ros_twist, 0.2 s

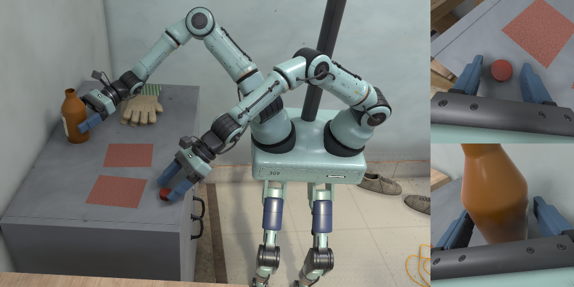R 57 -761 967, 70 -67 -24, -69 -72 0, 94. L 298 -441 927, 38 -66 -64, -86 -50 0, 60. Camera 1132 -310 1698, -81 -1 -59, -4 100 4

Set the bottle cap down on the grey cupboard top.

right_twist: {linear: {x: -0.108, y: 0.105, z: 0.056}, angular: {x: 0.02, y: 0.04, z: -0.01}}
right_gripper: {position: 0.094}
left_twist: {linear: {x: -0.054, y: 0.091, z: 0.130}, angular: {x: 0.00, y: 0.00, z: 0.00}}
left_gripper: {position: 0.060}
